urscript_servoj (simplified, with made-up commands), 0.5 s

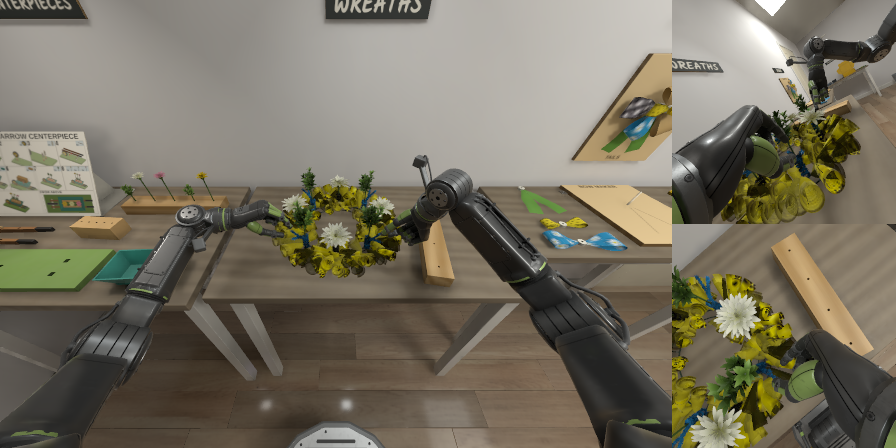R joints 55 34 -41 97 54 -96 117, 559 -146 114, 13 71 -70, 42 -68 -61, 11, tips 15 29 124, 15 67 126, 6 43 71, -10 41 63, -22 40 56. L joints 43 31 -23 66 117 -73 -70, 569 145 118, 10 -71 -69, -24 66 -71, 11, tips 15 -29 124, 15 -64 126, 7 -44 70, -10 -40 61, -22 -41 56. Torso joints 406. Base. Camera 109 0 543, 75 0 -66, 0 -100 0
right: servoj([0.9574, 0.5921, -0.7113, 1.7016, 0.9407, -1.6785, 2.0447])
right: rq_move(227)
right: set_thumb([0.015, 0.029, 0.124])
right: set_index([0.015, 0.067, 0.126])
right: set_middle([0.006, 0.043, 0.071])
right: set_ring([-0.010, 0.041, 0.063])
right: set_little([-0.022, 0.040, 0.056])
left: servoj([0.7581, 0.5343, -0.3975, 1.1594, 2.0425, -1.2680, -1.2165])
left: rq_move(227)
left: set_thumb([0.015, -0.029, 0.124])
left: set_index([0.015, -0.064, 0.126])
left: set_middle([0.007, -0.044, 0.070])
left: set_ring([-0.010, -0.040, 0.061])
left: set_little([-0.022, -0.041, 0.056])
set_torso([0.406])
set_base([0.000, 0.000, 0.0000])

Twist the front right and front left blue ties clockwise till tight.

right: servoj([0.7731, 0.7778, -0.6943, 1.8604, 0.8891, -1.1144, 1.4557])
right: rq_move(229)
right: set_index([0.015, 0.065, 0.125])
right: set_middle([0.007, 0.044, 0.074])
right: set_ring([-0.010, 0.040, 0.066])
right: set_little([-0.022, 0.040, 0.058])
left: servoj([0.6770, 0.7981, -0.6353, 1.5978, 1.7237, -0.6476, -0.1018])
left: set_thumb([0.015, -0.028, 0.124])
left: set_middle([0.006, -0.044, 0.074])
left: set_ring([-0.010, -0.040, 0.066])
left: set_little([-0.021, -0.039, 0.059])
set_base([0.000, 0.000, -0.0002])
